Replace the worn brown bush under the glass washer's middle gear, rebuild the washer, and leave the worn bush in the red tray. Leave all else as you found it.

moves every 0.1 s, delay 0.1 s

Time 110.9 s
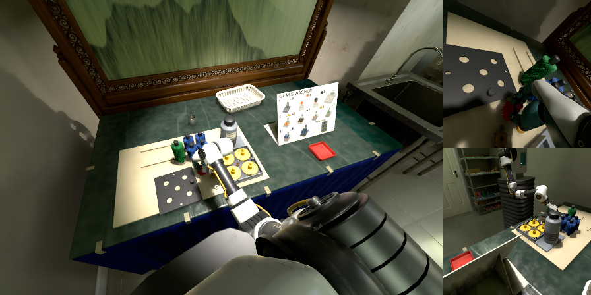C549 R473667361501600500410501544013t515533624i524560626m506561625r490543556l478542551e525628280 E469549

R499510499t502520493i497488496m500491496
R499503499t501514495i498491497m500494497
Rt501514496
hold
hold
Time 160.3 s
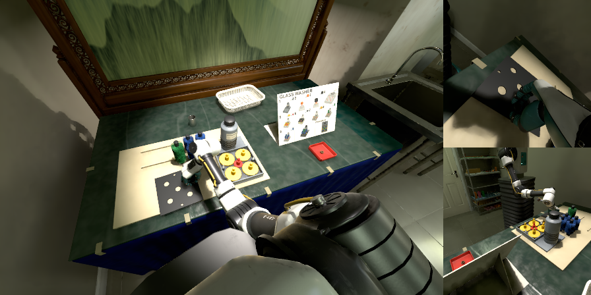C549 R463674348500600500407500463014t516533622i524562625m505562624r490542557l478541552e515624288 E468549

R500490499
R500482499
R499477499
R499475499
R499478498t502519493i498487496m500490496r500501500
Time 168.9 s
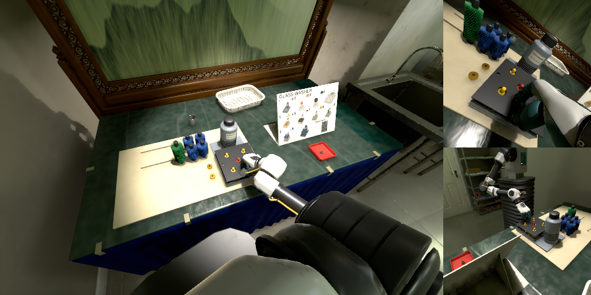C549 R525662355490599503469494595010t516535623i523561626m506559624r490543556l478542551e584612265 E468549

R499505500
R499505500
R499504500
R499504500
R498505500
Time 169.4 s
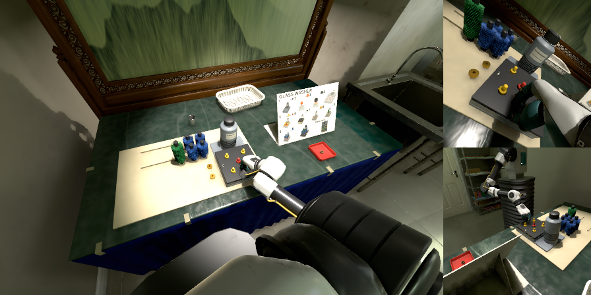C549 R526665355490599503469494595010t516535623i523561626m506559624r490543556l478542551e583613264 E468549

R499504500
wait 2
R499499499
hold
R499500499t502520492i498486494m499492496
Rt501508498i499494499m500497499
R499500500500499499500t500499500i500501500m500501500
Rt500497500i500503500m500503500
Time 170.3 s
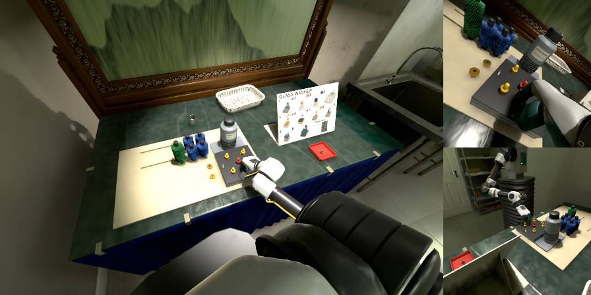C549 R526667355490599503469494595010t516535623i524562626m506559624r490543556l478542551e581615263 E468549

R499499500t500495500i500504499m500505500
Rt500482501i500514499m500517500r500500503l500500502
R499497500t499478501i500516499m501520500r500498506l501498504
R499492500t499478501i500510500m501518500r500499504l501497506
R498484500t499493501i500502501m500504501r500498505l500498503
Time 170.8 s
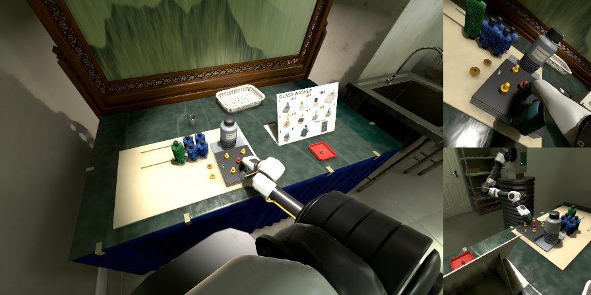C549 R526666355491600503468494595038t516521623i524575625m506574625r490542559l478542553e581614263 E468549

R492473501500496500500t500502501i500498501m500498501r500499504l500500502
R483467501500491499500i500498500m500496501r500498503l500500502
R469473502500486497500t500504500r500500502
R456486502500482496500m500499500r500500502
R446496503500480497500l501500501
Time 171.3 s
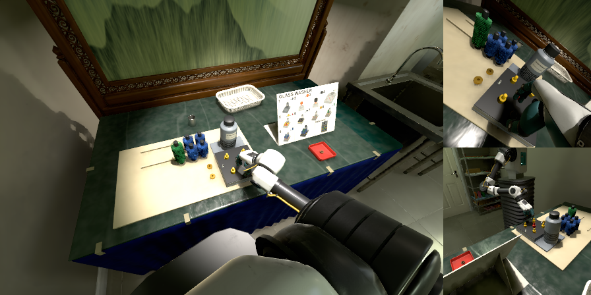C549 R520656356492600503459494591045t515516624i524576625m507577626r490540565l478540558e583613268 E469549

R443500503500479497500
R446507502500480496500l501500501
R449514502500480496500
R458524501500480497500
R467530501500482498500
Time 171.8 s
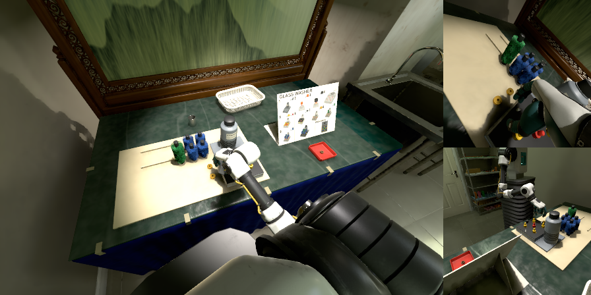C549 R496658357498600501431498573044t515517624i524576625m507577625r490540566l479540559e549628271 E469549

R481530500500488498500
R491524500
R498514500
hold
hold
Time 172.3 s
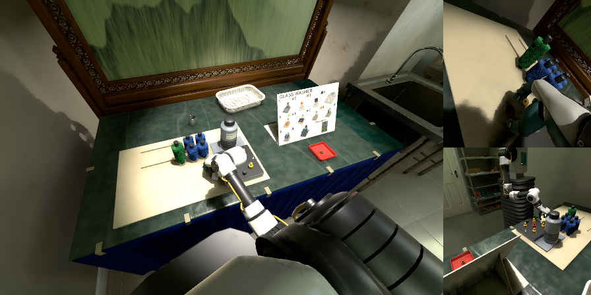C549 R487670357500600500420500559044t515517624i524576625m506577625r490540566l479540559e538630272 E468549

hold
hold
R499503498t500505500i500495500m500495500
R499508498
R499512498i500495500m500495500
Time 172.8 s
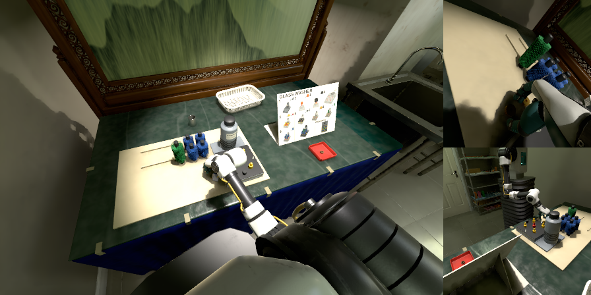C549 R487672357500600500420500560040t515520624i524574625m506574625r490540566l479540559e538630272 E468549

R499511499t500503500i500499500
R499507498t500508499i500496500m500496499r500500498l500500499
R499502499t500502500i500498500m500498500r500500499l500499500
Rt500499500i501500500m500501500r500499500
Ri500502500r500500501l500500501
hold
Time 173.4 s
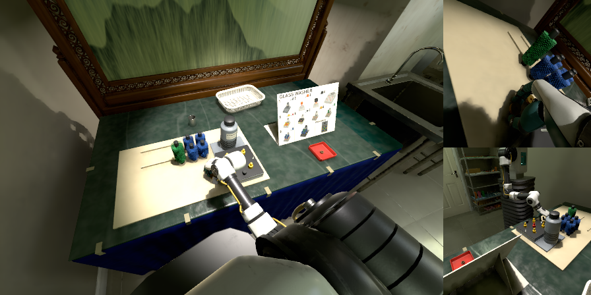C549 R487676357500600500420500560030t515525624i524570625m506570625r490540566l479539559e537630271 E468549

hold
Rt500505500i500494500m500494500
Rt500502500i500499500m500499500
Rt500507499i500496499m500497499r500500498l501500499
Rt500504500i500495500m500495500r500500499l501500500
Ri500496500m500495500r500500501
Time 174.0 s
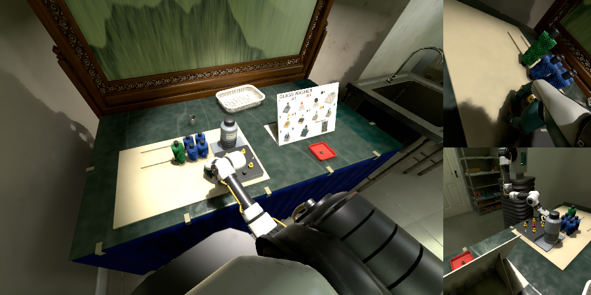C549 R487676357500600500420500560025t515528624i524567625m506568625r490540565l479539559e537630271 E468549

Rt500497500i500501500m500496500r500500501
Rt500504499i499499499m500499499
Rt501511497i499495499m500497498r500500497l500500498
Rt501513497i499494499
Rt501509498i500496499r500500497l501500497
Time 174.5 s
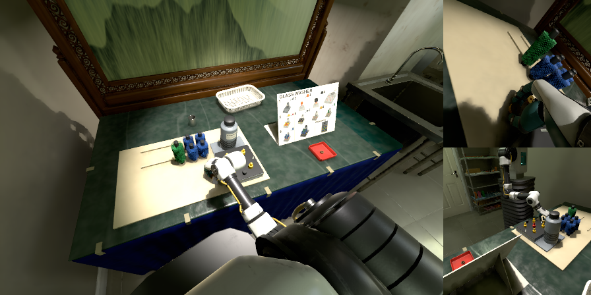C549 R487676357500600500420500560021t515529624i523565625m507565625r490540565l479539559e537630271 E468549

R499497499t501510498i499495499m499496499r500500497l501500497
R499490500r500500497
R500481500t501511497i499493498m500495498r500500497l500500498
R503466502501501500500t501512497i499492498m500494498r500500497l500500498
R509457503500502500500l500500498
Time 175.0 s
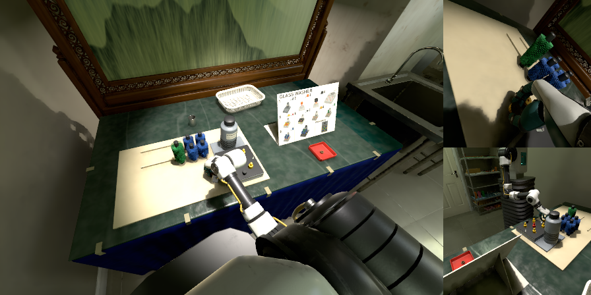C549 R487671357500600500420500560020t515530624i523565625m506565625r490540560l479539555e538630271 E468549

R522458509500504500500r500501497l500501498
R536466515500506500500t501513496i499492498l500501498
R546477520500507500500t501515496i499491498m500494498
R550485522500507500500r500501499l500501499
R551492523499506500500t501515495i499491497
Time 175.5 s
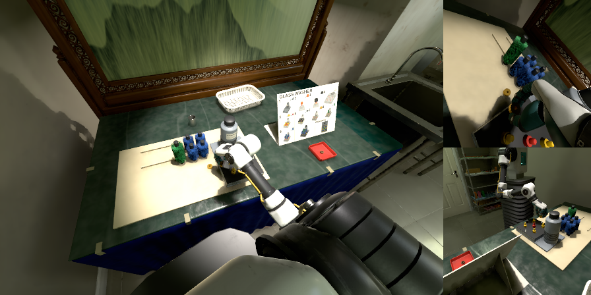C549 R502656363500600501425499566020t515530624i523565626m506564625r490541557l479540552e554625279 E469549

R552496523500507500500t502516495m500493498r499501499l500501499
R552498523500507500500r499501499
R552499522500507500500
R550503522500507500500
R546508521500506500500
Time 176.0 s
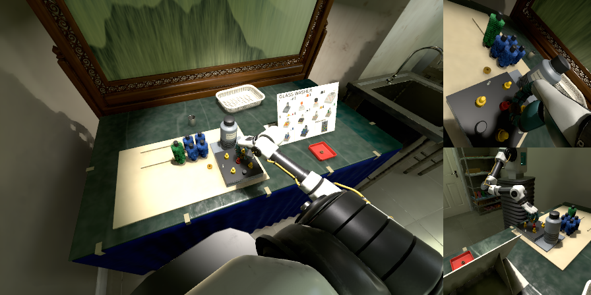C549 R526655374500600500433500574019t515530624i524565625m507564625r490542556l478542551e582607287 E468549

R535513516501505500500
R522513510501503499500
R510509504500502499500
hold
hold
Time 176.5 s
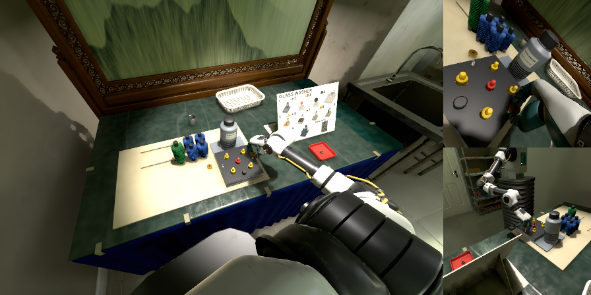C549 R539660380500600500437500578019t515530624i524565625m507564625r490542556l478542551e588600289 E468549

hold
R499499499502500500500
R499501498503500500500
R499503498
R499504499
R499504500
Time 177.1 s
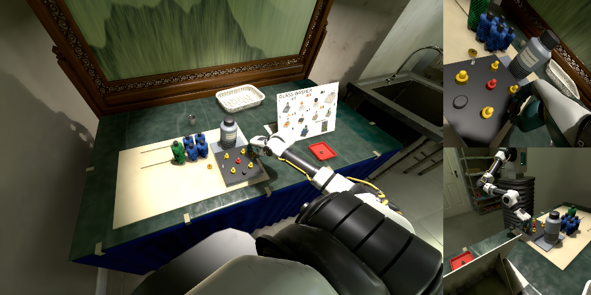C549 R539661380500600503438498578019t515530624i524565625m507564625r490542556l478542551e588601288 E468549

R499505500
R499505499
R500504499500501500500
R500502499501508500500
R499501499501517500500
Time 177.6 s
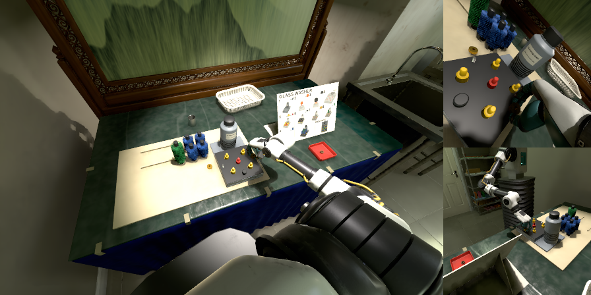C549 R539664380500600503438498578019t515530624i524565625m507564625r490542556l478542551e586603287 E468549

R498500499500529500500
R498499499500538500500
R498499499500546500500
R498499499500550500500
R498499500500539500500
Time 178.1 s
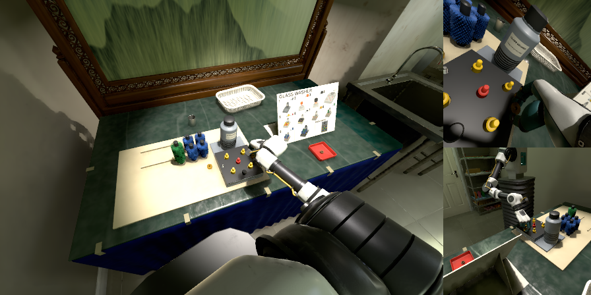C549 R539665380501600503481498598019t514530624i524565625m507565625r490542556l478542551e577613281 E468549

R499499500500521499500
R499499499
hold
hold
Rt503510497i499494498m500495498r500501500
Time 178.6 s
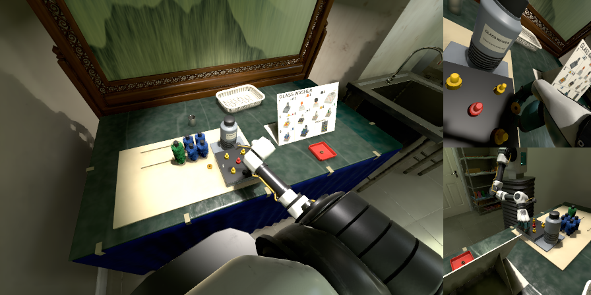C549 R539665380502600502517498599019t514530624i524565625m507565625r490542556l478542551e567620280 E468549

Rt501502500i500499500m500499500r500501500
Rt500498500i500501500m500502500r500499500
Rt500496500i500503500m500503500r500499500
Rt500493500i500506500m500507500r500499501l500500501
Rt500489500i500512500m500512500r500499504l500499504
Ri500508500m500508499l500499503
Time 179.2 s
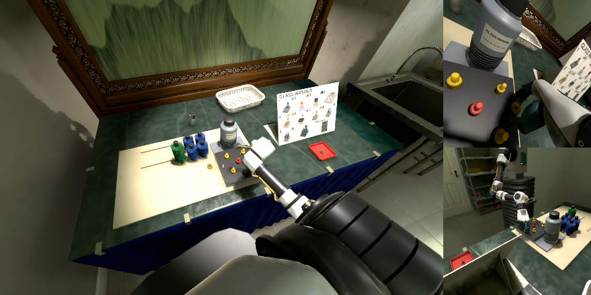C549 R539665380502600502516498599031t514525624i524570625m507571626r490541557l478542551e567620280 E468549

Rt501495500r500499507l501498505
Rt501498500l501500503
Rr500500504l500500503
Rr500500502l500500502
Rr500500502
R501498502
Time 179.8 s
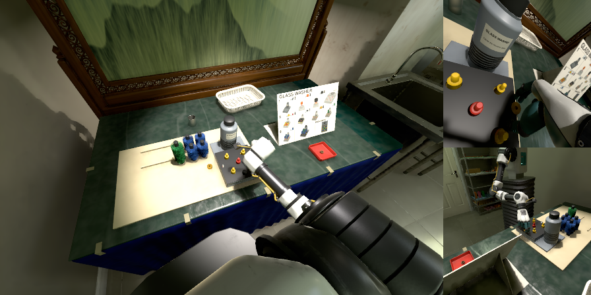C549 R539665380502600502516498599044t515517624i524577625m507577625r490540565l478540558e567620280 E468549

R507498508499500501500l501500501
R507498514498500502500
R497498514
R486498512l500499501
R482498514
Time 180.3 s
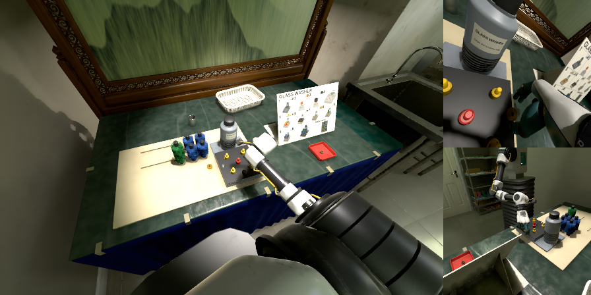C549 R540665384500600500516500599048t513513624i524577625m507577625r490540566l479540559e567618284 E468549

R488498518t503506500
R499498520t503510500m500500501
R510499517t501512500
R518499509t499511499
R520499499t496508499
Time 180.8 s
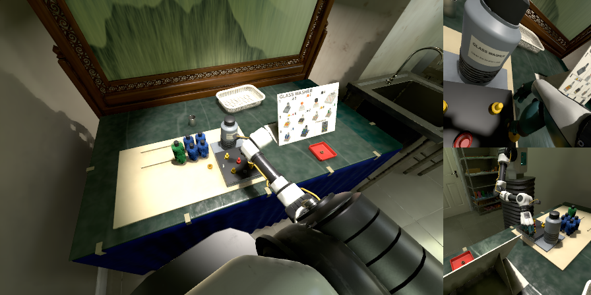C549 R539665392500600500517500599043t520518625i524577625m507577626r490540566l479539560e560619290 E469549

R517499487t496502500
R509498481t496499500
R498498479t497496501
R489499482t498491501
R480500489t501488502
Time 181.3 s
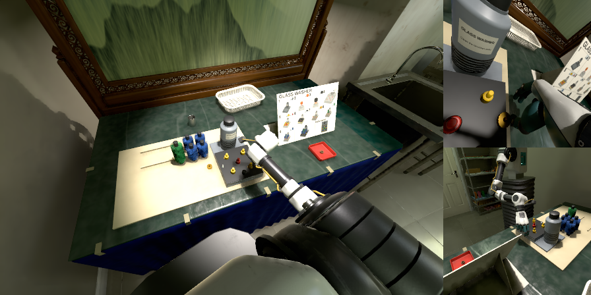C549 R543664386501600500516500599034t511528623i524577625m507577626r490540566l479539560e568617286 E468549

R477500499t505487502
R479499510t510490501
R486498518t513498501
R498498521t511505500
R509498518t506509500
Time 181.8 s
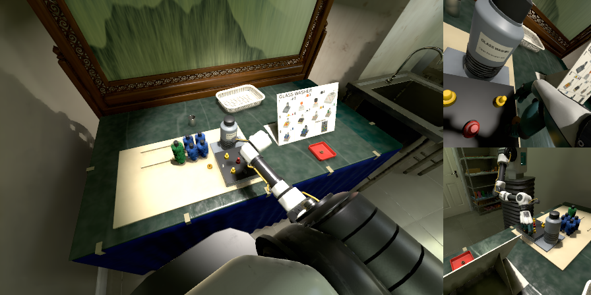C549 R537665389500600500516500599054t517508625i524577625m507577626r490540566l479539560e561620288 E468549

R517499509t502508499
R519498499t497507500
R517499487t494504500
R510499480t492500500
R500500477t490495500
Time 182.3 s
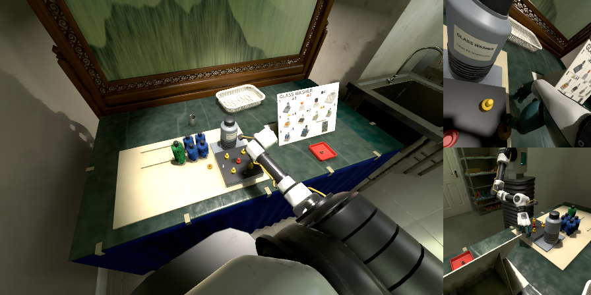C549 R544664390500600501517499599035t522527623i524577625m507577626r490540566l479539560e565617289 E468549

R490501480t492488501
R481501487t496483502
R477501496t501480503
R478500507t508481503
R485499517t513491502
